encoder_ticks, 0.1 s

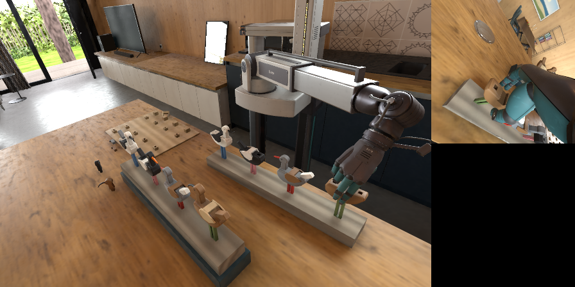R joints -58 94 258 -39 -89 58, 546 578 1067, -2 -26 -97, 99 -11 0, 53, tips 15 13 122, 24 81 124, 7 81 123, -8 29 73, -18 31 65. Torso joints 709. Base. Camera 1070 660 1541, -58 -60 -54, -66 74 -11
1388,3121,258,1601,1038,2708,53,15,13,122,24,81,124,7,81,123,-8,29,73,-18,31,65,709,0,0,2048

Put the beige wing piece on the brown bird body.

1387,3123,258,1601,1036,2707,53,15,14,122,24,81,124,7,82,123,-8,30,75,-18,31,69,709,0,0,2048
